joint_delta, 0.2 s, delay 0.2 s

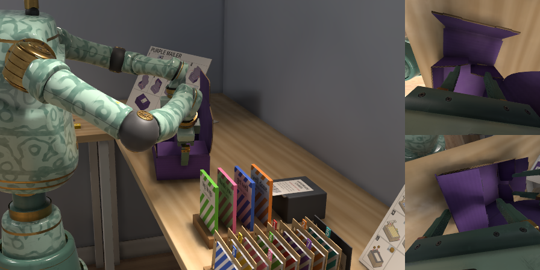R joints 66 37 -74 103 101 -73 84, 460 -52 99, 5 55 -84, 7 83 55, 105. L joints 72 34 -76 96 105 -110 -3, 485 155 81, 3 -2 -100, 99 -13 3, 55. Torso joints 363. Base. Camera 161 -1582 647, 22 92 -31, 97 -23 1

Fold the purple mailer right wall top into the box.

R499500499494501499494475 L489493498481492507487502 B500500500
